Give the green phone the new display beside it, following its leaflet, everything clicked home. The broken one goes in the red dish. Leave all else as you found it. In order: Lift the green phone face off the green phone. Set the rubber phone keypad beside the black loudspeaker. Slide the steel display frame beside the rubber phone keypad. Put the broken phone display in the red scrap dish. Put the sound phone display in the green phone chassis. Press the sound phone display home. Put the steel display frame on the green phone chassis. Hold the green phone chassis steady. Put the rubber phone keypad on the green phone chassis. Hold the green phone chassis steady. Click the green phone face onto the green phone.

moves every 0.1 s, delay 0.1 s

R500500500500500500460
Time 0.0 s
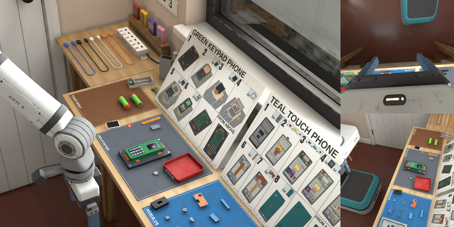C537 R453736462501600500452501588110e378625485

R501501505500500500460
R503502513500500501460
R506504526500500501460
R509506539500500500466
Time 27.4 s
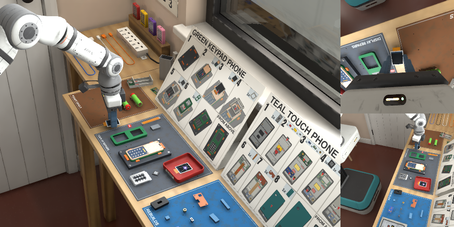C537 R453779607500600500471500596033e403663554

R525483475500497500500
R532492467500495500500
R536498463500494500500
R536499463500493500500
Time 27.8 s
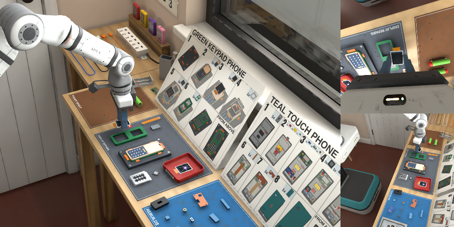C537 R464773596500600501466499594033e407659547

R536500463499492500500
R536501463499492500500
R534501465500494500500
R530501469500496499500
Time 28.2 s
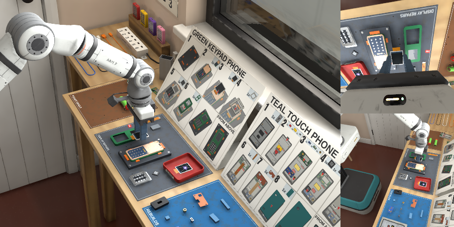C537 R480774580499600500455500590033e415662539

R520504479
R511506489
R504504495500500500500
R501501498
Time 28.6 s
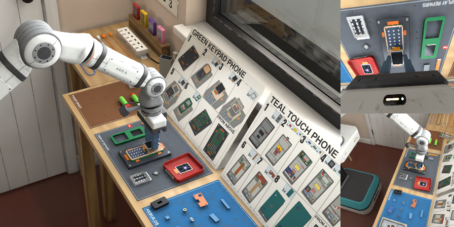C537 R488775573500600500453500588033e420664535

R500500500
hold
hold
hold
R500502500
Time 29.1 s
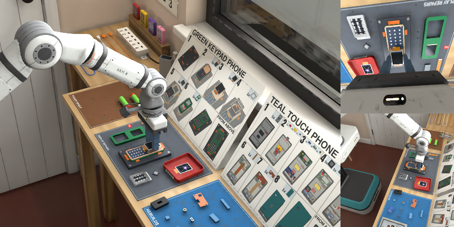C537 R488775572500600500453500588033e420665535

R500504500
R500505500
R500505500
hold
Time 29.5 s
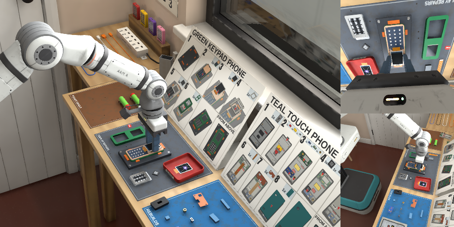C537 R488777572500600500453500588033e421666535

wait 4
R500502500500500500510
R500502500500500500509
hold
hold
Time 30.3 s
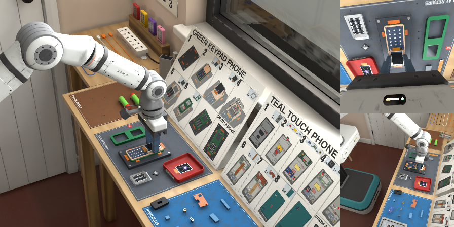C537 R488777572500600500453500588037e421666535

R499499500
R498495500
R499492500500500500460
R499494500500500500460
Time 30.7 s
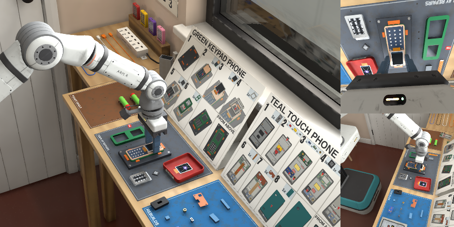C537 R488777572500600500453500588042e420665535

R500499500500500500467
hold
hold
hold
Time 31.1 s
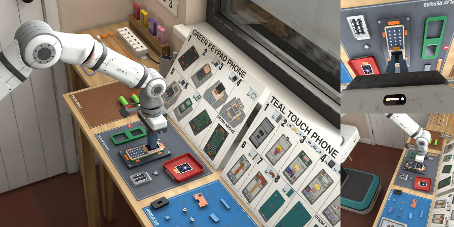C537 R488776572500600500453500588006e420665535

hold
hold
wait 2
R500503499
R500506499
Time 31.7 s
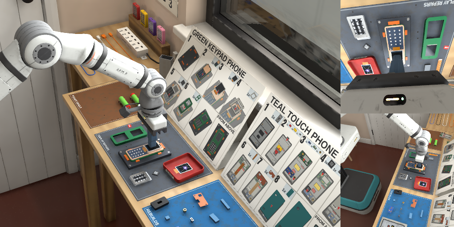C537 R488776572500600500453500588000e420665535

R500508500
R499508500
R499510500
R499512500
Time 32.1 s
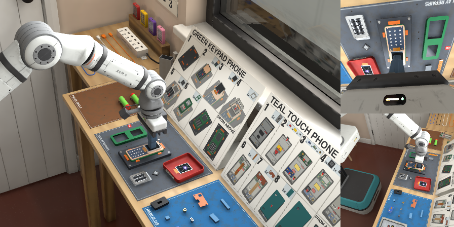C537 R488777572501600500453500588000e420665535

R500512501
hold
hold
R500505501
R499498498
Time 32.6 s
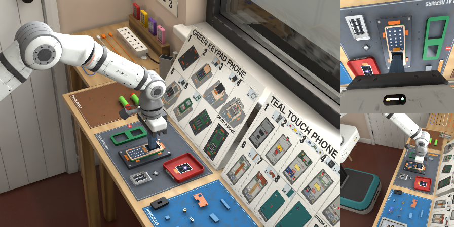C537 R488777572501600500453500588000e421666535

R496492486
R493488471500500500540
R491489458500500500540
R490496451500500500540
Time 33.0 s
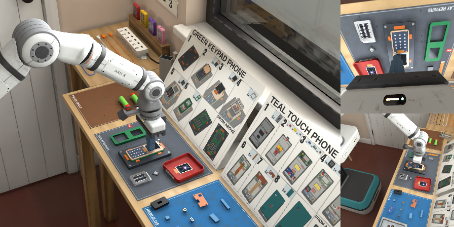C537 R486774566500600500453500588000e419661531

R489504451500500500540
R490508456500500500538
R493511471
R496512485
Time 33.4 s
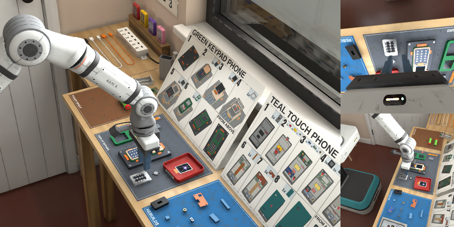C537 R482775546500600500453500588030e418654521

R498508494
R500503498
hold
hold
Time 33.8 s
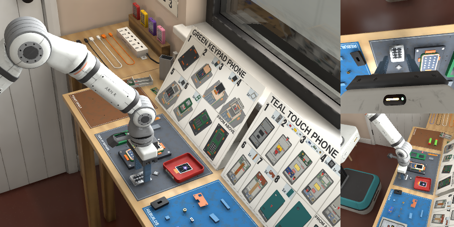C537 R482778542500600500453500588050e419655520

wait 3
R500505501
R500509500500500500497
R500509500
R500504500
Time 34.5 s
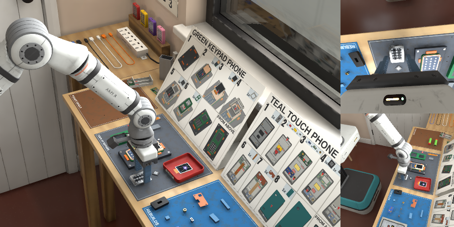C537 R482780543500600500453500588050e419656520

R500501500
R500500500500500500489
hold
hold
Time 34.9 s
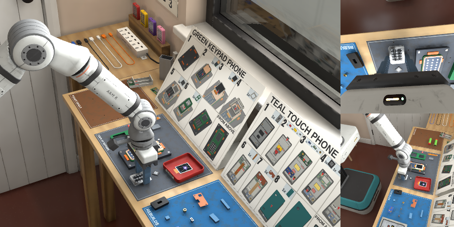C537 R482782542500600500453500588042e420657520

hold
R500500500500500500494
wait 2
R500493501
R501486504
R504480516
R509480530
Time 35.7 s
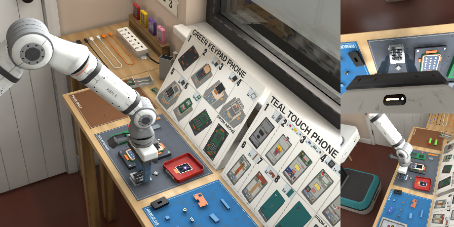C537 R482779543500600500453500588041e419655520

R513487542
R514496548
R514501548
R513502544
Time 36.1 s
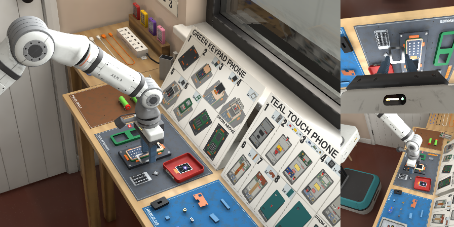C537 R486773559500600499453500588041e419659528

R509503532
R505505519
R502504507
R501501502
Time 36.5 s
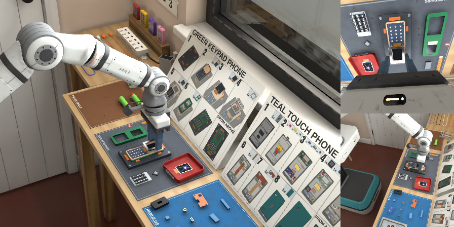C537 R490775573500600500453500588041e421666535

hold
hold
hold
R500503500
R500505500
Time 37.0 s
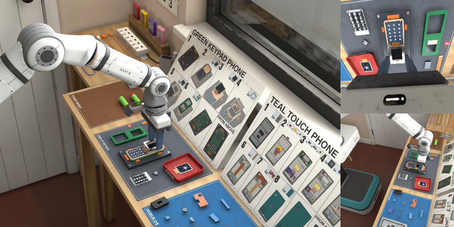C537 R490775574500600500453500588041e421667535

R500507500
R500506499
hold
hold
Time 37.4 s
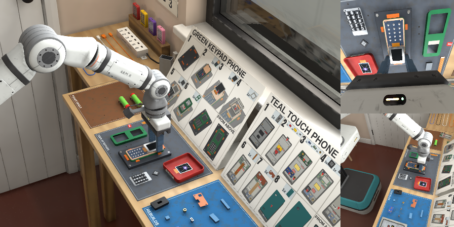C537 R490777574500600500453500588041e422668536

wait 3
R500502500500500500510
R500502500500500500509
hold
hold
R499496500
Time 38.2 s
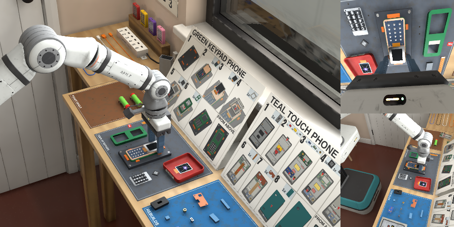C537 R490778574500600500453500588050e422668536

R499488498
R495486488
R488490471
R483494456500500500497
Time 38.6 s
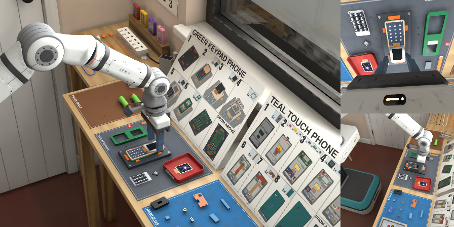C537 R489775572500600500453500588050e421665534

R480497449500500500497
R479502449
R480506452
R484510462
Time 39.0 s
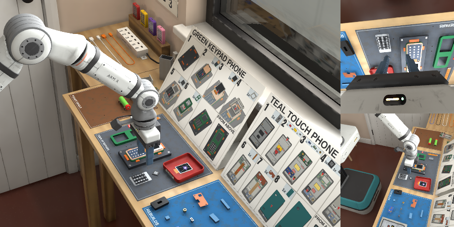C537 R482774552501600500453500588047e417655524

R491512476
R496511489
hold
hold
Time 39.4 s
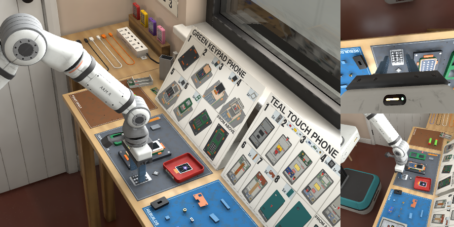C537 R478778541500600500453500588047e417652519

R500500500
hold
R500500500
hold
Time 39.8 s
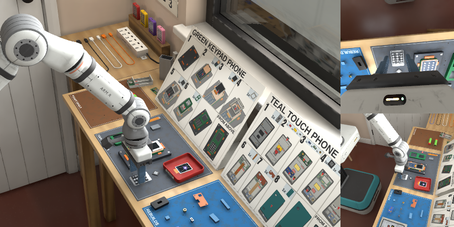C537 R478779541500600500453500588047e417653519

hold
R500506500
R500512500500500500497
R500512500
R500506500
hold
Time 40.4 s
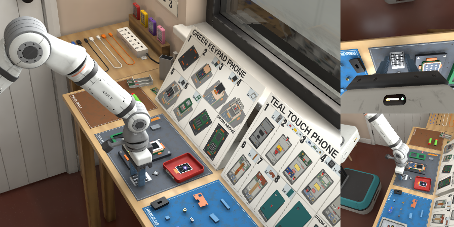C537 R478782541500600500453500588044e419655519

hold
R500500500500500500489
hold
hold
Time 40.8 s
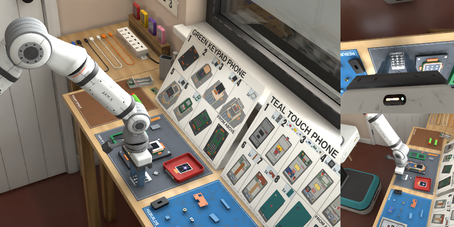C537 R478783541500600500453500588040e419655520

hold
R500499500500500500493
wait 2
R500500500
hold
R500499500
R500492501
R499483504
R497477519
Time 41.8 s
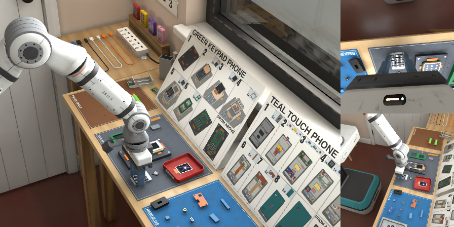C537 R478782541500600500453500588039e418654519

R494477536
R493487548
R493496549
R494504537
